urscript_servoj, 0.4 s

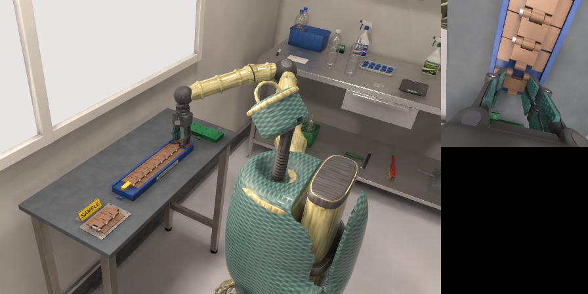R joints 140 53 46 119 114 77 -39, 625 -276 54, 0 0 -100, 100 1 0, 42. Torso joints 473. Base. Camera -268 1087 1100, 38 -75 -55, -86 -50 9
servoj([2.4450, 0.9261, 0.7993, 2.0683, 1.9919, 1.3405, -0.6874])
rq_move(160)
set_torso([0.473])
set_base([0.000, 0.000, 0.0000])

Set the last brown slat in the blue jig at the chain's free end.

servoj([2.4421, 0.9174, 0.8036, 2.0726, 1.9952, 1.3338, -0.6773])
rq_move(181)
set_base([0.000, 0.000, 0.0004])
